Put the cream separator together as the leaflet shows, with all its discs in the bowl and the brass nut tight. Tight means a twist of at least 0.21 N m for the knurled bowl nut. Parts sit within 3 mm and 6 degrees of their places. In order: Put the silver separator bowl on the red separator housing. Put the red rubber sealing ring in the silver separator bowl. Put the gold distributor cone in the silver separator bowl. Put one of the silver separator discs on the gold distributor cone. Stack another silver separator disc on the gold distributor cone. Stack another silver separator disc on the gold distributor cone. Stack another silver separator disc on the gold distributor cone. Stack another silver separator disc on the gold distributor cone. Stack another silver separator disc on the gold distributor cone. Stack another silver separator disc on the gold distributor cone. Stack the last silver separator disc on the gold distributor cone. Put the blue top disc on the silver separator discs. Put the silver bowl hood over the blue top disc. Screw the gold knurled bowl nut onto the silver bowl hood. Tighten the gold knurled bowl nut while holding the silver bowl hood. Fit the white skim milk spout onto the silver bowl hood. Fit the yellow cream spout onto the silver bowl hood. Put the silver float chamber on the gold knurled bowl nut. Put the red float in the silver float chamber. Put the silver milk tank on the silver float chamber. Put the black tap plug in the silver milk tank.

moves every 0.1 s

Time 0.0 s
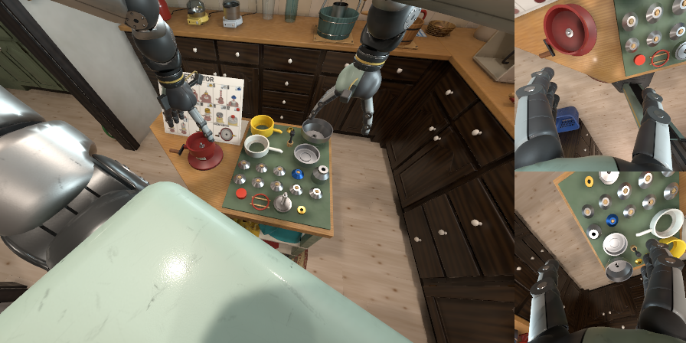C557 R560581348500600500417500555126t500425645i523574647m500574647r477574647e576506275 L449593353500600500584500445126t500576645i523426647m500426647r477426647e406484300 E533556

R500499498 L500499498
Ri500503499r500503499
Ri500511495r500511495
Ri500520489r500520489
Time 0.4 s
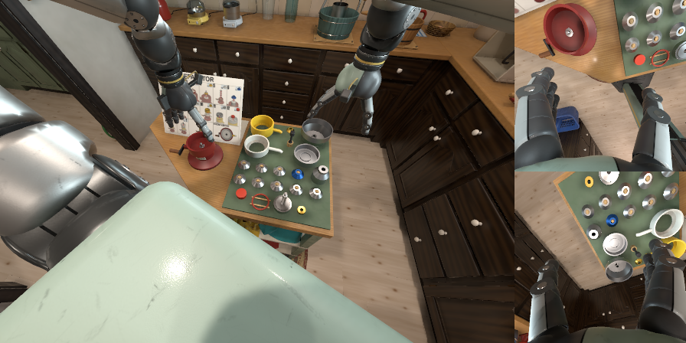C557 R560581348500600500417500555126t500425645i523580644m500574647r477580644e576506275 L449593353500600500584500445126t500576645i523426647m500426647r477426647e406484300 E533556

Ri500519489r500519489
Ri500516489r500516489
Ri500511491r500511491
Ri500507494r500507494
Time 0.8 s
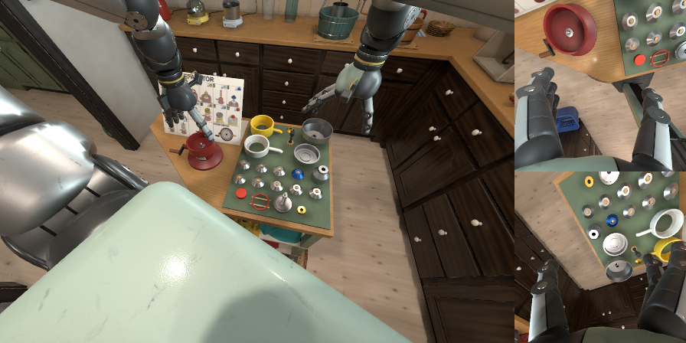C557 R560581348500600500417500555126t500424645i523600631m500574647r477600631e576506275 L449593353500600500584500445126t500576645i523426647m500426647r477426647e406484300 E533556

hold
hold
R501498498 L501497499
R501493498e499495501 L501493499e501494503
R500487498e499489501 L500487498e501488503
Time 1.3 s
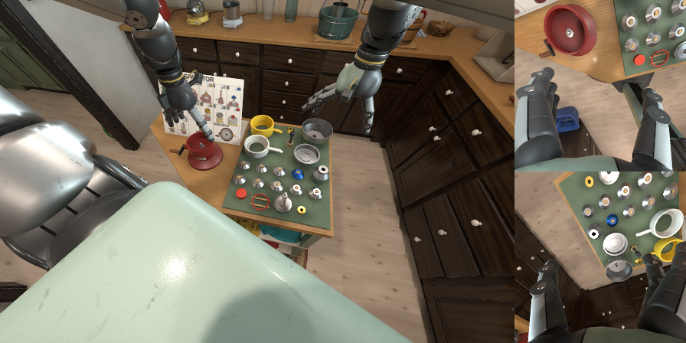C557 R560580348500600500417500555126t500424645i523602629m500574647r477602629e576506275 L449592353500600500584500445126t500576645i523426647m500426647r477426647e406484300 E533556

R500482498e498483502 L500482498e501482503
R500478497e497480502 L500476498e501479501
R500473497e495478501 L500472498e502477499
R500473498e495479501 L500473498e502478500
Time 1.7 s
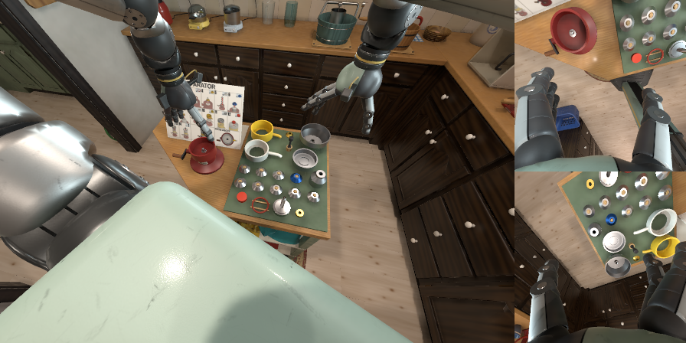C557 R560579348500600500417500555126t500424645i523602629m500574647r477602629e576506275 L449591353500600500584500445126t500576645i523426647m500426647r477426647e406483299 E533556

R501476498e497480502 L500477498e501479502
R500480498e498481502 L501479499e501480504
R500480498e498481502 L501479499e502479503
R500479498e497481502 L500478498e502479502
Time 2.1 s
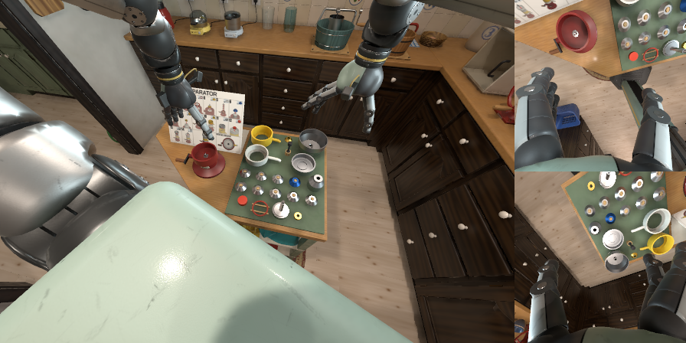C557 R560579348500600500417500555126t500424645i523602629m500574647r477602629e575506275 L450591353500600500584500445126t500576645i523426647m500426647r477426647e406483299 E533556

R500478498e497480501 L500478498e501480502
R500478498e497480501 L500478498e501480502
R500479497e498481502 L500479498e501480503
R500480497e498482502 L500479498e501480503
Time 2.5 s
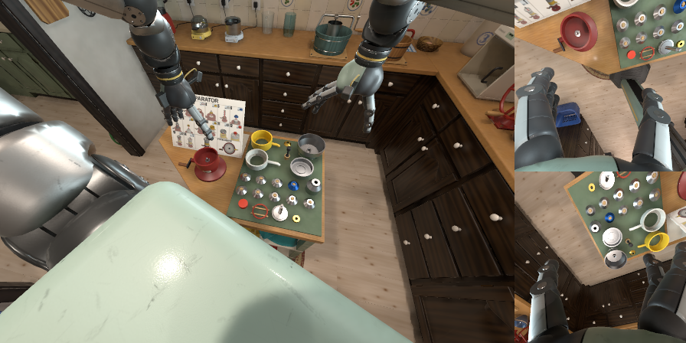C557 R560579348500600500417500555126t500424645i523602629m500574647r477602629e575505275 L449591353500600500584500445126t500576645i523426647m500426647r477426647e406483299 E533556

R501479498e498482502 L501479498e501480503
R501478498e497481502 L501478498e501479502
R500479498e497481502 L500478498e501480503
R500480498e498481502 L500479498e501480503
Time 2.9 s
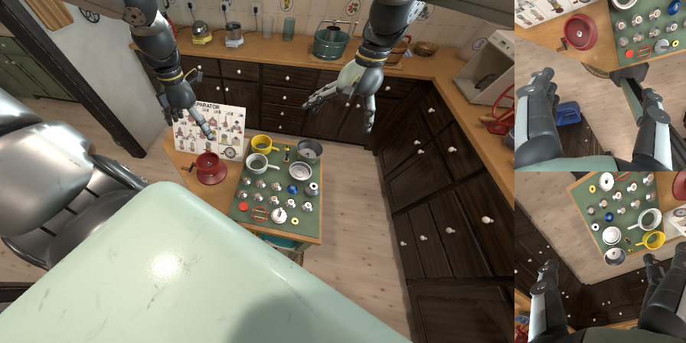C557 R560579348500600500417500555126t500424645i523602629m500574647r477602629e575506275 L449591353500600500584500445126t500576645i523426647m500426647r477426647e406483299 E533556

R500482498e500482502 L500482499e501481505
R501488497e501486502 L500488498e501485507
R501494498 L501493498
hold
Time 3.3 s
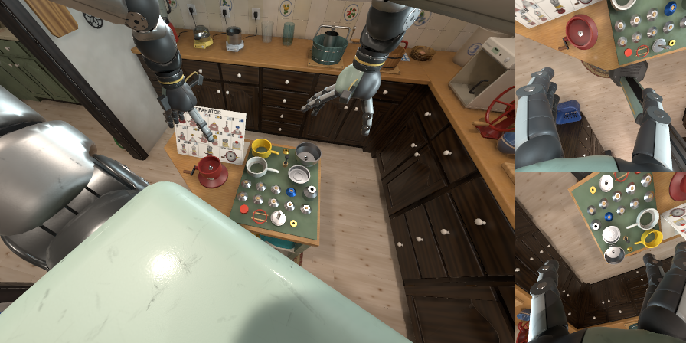C557 R560581348500600500417500555126t500424645i523602629m500574647r477602629e576507275 L449593353500600500584500445126t500576645i523426647m500426647r477426647e406484300 E533556

hold
R500498497 L500498499
hold
hold
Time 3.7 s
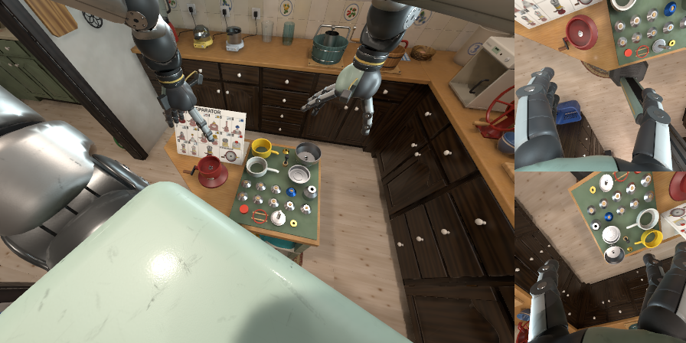C557 R560581348500600500417500555126t500424645i523602629m500574647r477602629e576506275 L449593353500600500584500445126t500576645i523426647m500426647r477426647e406484300 E533556

B500500503
B501501510
B501502519
B501503527
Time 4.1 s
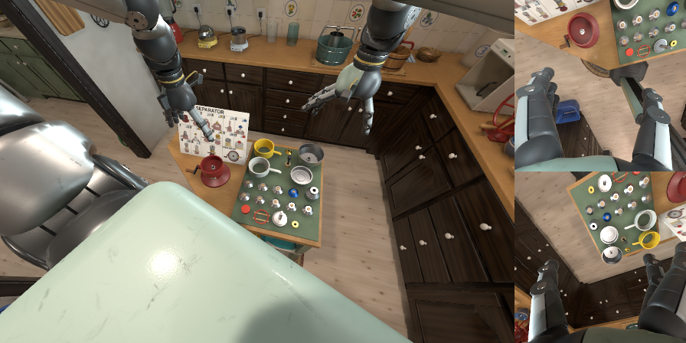C557 R560581348500600500417500555126t500424645i523602629m500574647r477602629e575506275 L449592353500600500584500445126t500576645i523426647m500426647r477426647e405484300 E533556

B502504535
B503505544
B503506551
B503506558
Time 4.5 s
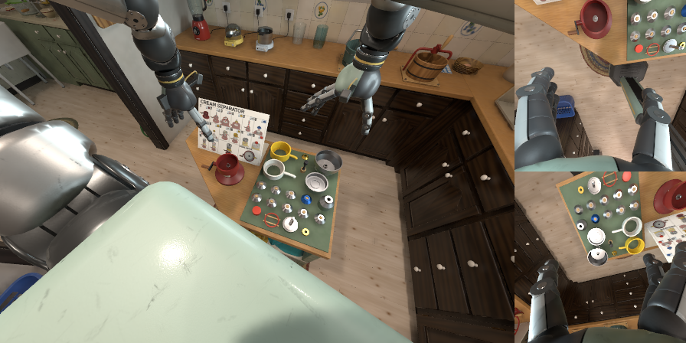C557 R560581348500600500417500555126t500424645i523602629m500574647r477602629e576506275 L449593353500600500584500445126t500576645i523426647m500426647r477426647e405484300 E533556

B503507564
B504507569
B504508574
B504509578
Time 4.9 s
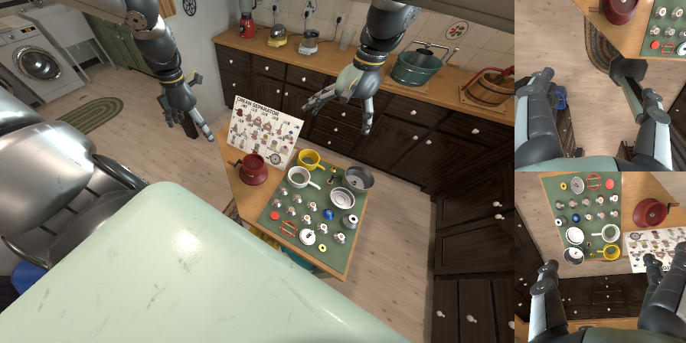C557 R560581348500600500417500555126t500424645i523602629m500574647r477602629e576506275 L449593353500600500584500445126t500576645i523426647m500426647r477426647e405484300 E533556

B504509580
B504509581
B504509582
B504509581
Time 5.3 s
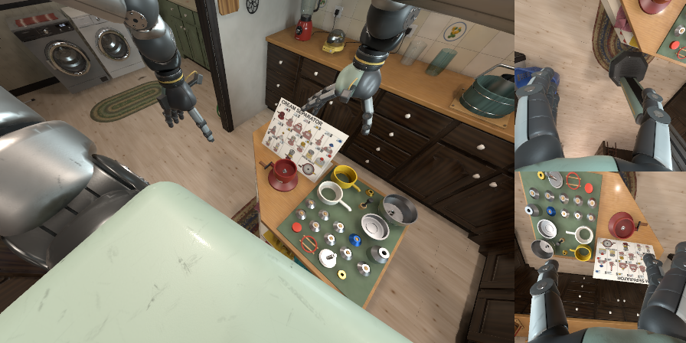C557 R560581348500600500417500555126t500424645i523602629m500574647r477602629e576506274 L449593353500600500584500445126t500576645i523426647m500426647r477426647e406484299 E533556

B504509580
B504508576
B504508573
B504507568
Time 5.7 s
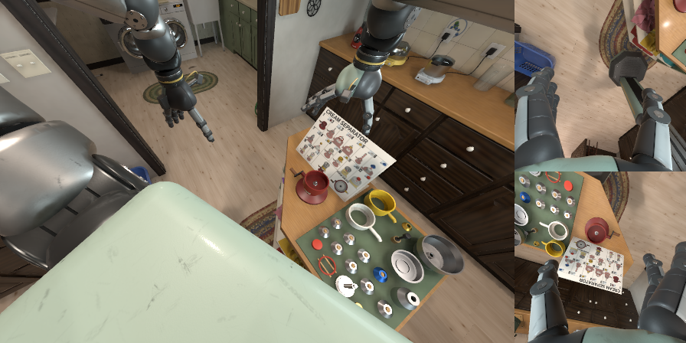C557 R560581348500600500417500555126t500424645i523602629m500574647r477602629e576506275 L449593353500600500584500445126t500576645i523426647m500426647r477426647e406484300 E533556

B503507564
B503506557
B503506551
B502505544
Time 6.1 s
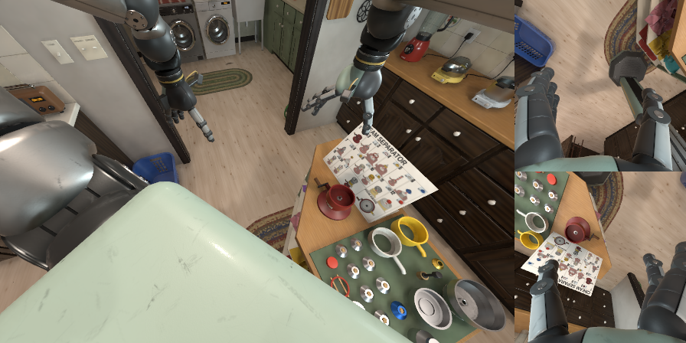C557 R560581348500600500417500555126t500424645i523602629m500574647r477602629e577506275 L450593353500600500584500445126t500576645i523426647m500426647r477426647e406484300 E533556

B502504536
B502503527
B501502518
B500501509
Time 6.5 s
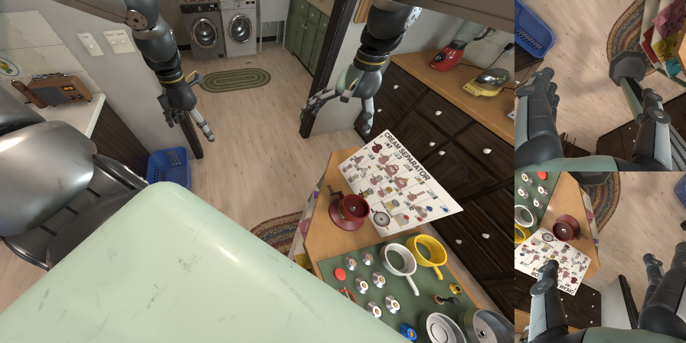C557 R560581348500600500417500555126t500424645i523602629m500574647r477602629e577506274 L450593353500600500584500445126t500576645i523426647m500426647r477426647e406484300 E533556

hold
hold
hold
hold
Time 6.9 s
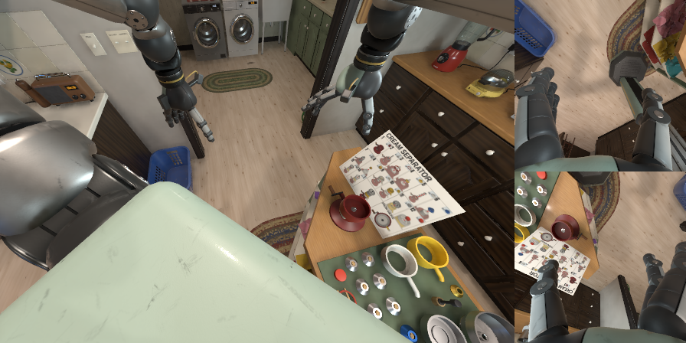C557 R560581348500600500417500555126t500424645i523602629m500574647r477602629e576506275 L449592353500600500584500445126t500576645i523426647m500426647r477426647e406484300 E533556

hold
E498501
E486507
E473514
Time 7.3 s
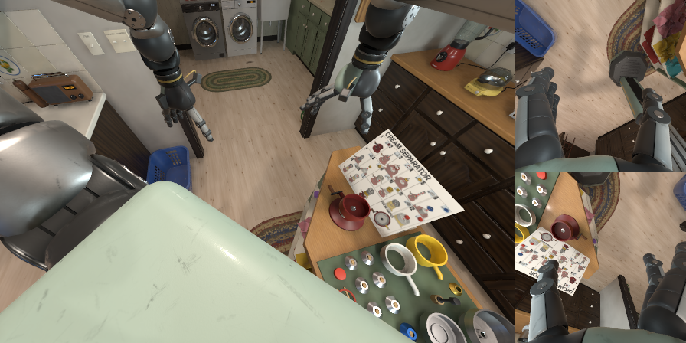C557 R558580349500600500416500554126t500424645i523602629m500574647r477602629e576506276 L448592353500600500584500446126t500576645i523426647m500426647r477426647e405484299 E532557

E468517
hold
hold
hold
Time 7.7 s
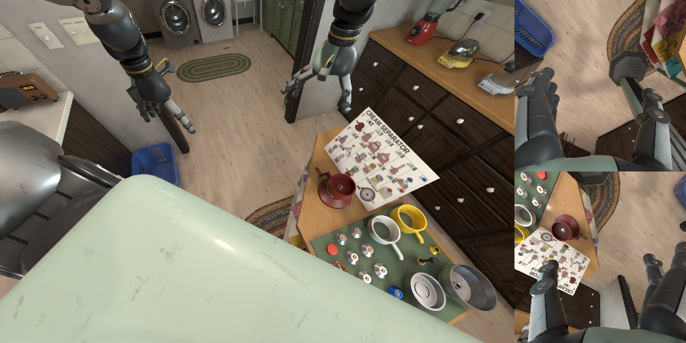C560 R545579355500600500410500545126t500424645i523602629m500574647r477602629e570505285 L435591347500600500590500456126t500576645i523426647m500426647r477426647e398483289 E526560

hold
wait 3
E495500
E476498
E445497
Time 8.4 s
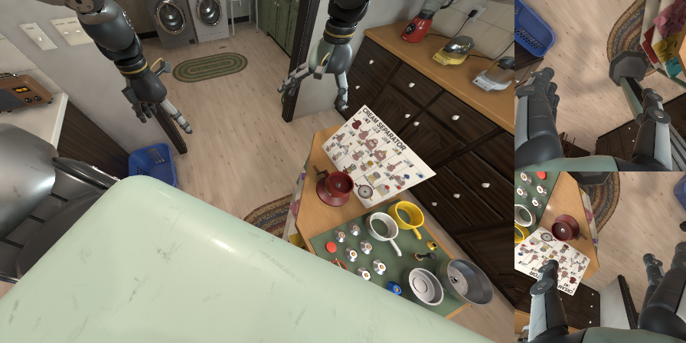C560 R542579357500600500409500542126t500424645i523602629m500574647r477602629e569505287 L431591345500600500591500459126t500576645i523426647m500426647r477426647e396483286 E524560

E411495
E383494
E367493
E366493
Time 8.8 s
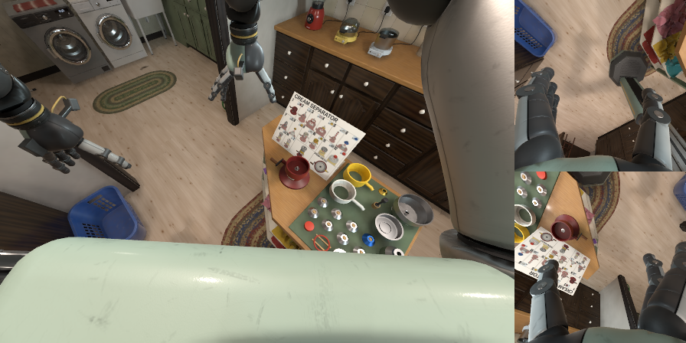C559 R484580362500600500400500498126t500424645i523602629m500574647r477602629e539506311 L390592304500600500600500502126t500576645i523426647m500426647r477426647e384483235 E499559

E381494
E408495
E444497
hold
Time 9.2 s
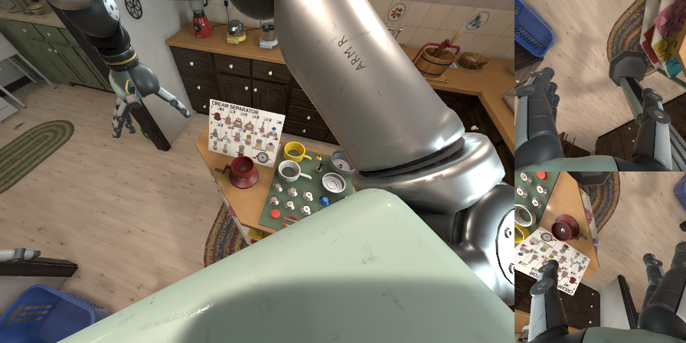C557 R430580342500600500410500456126t500424645i523602629m500574647r477602629e501506319 L370592249500600500590500544126t500576645i523426647m500426647r477426647e394483185 E473557

hold
hold
hold
hold
hold
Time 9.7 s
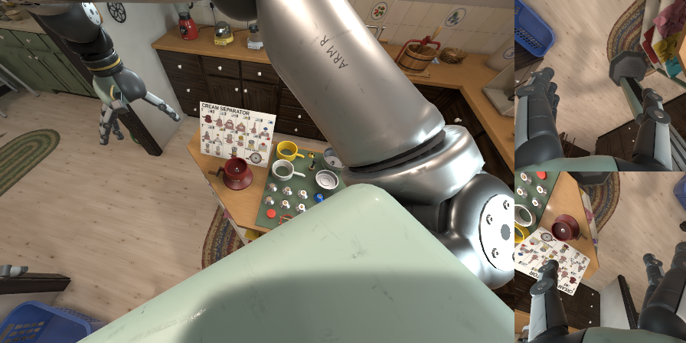C557 R426580339500600500412500453126t500424645i523602629m500574647r477602629e498506319 L369592245500600500588500548126t500576645i523426647m500426647r477426647e395483181 E471557

R510504500t500502500m500499500e507498505
R519509502t500505500m500495500e518495512
R529515504t500508500m500492500e528492517
R537520504t500510500m500490500e534490518
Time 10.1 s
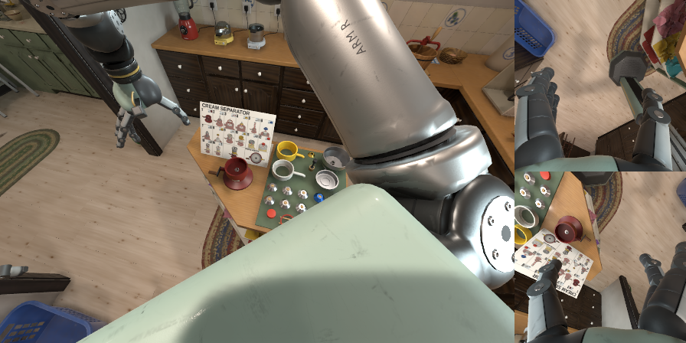C557 R435586341500600500412500453118t500431645i523602629m500567647r477602629e507503324 L369592245500600500588500548126t500576645i523426647m500426647r477426647e396483181 E471557

R543525503t500510500m500490500e537496521
R546527502t500509500m500490500e539504524
R546528501t500507499m500490499
R546528500t500506499m500489499
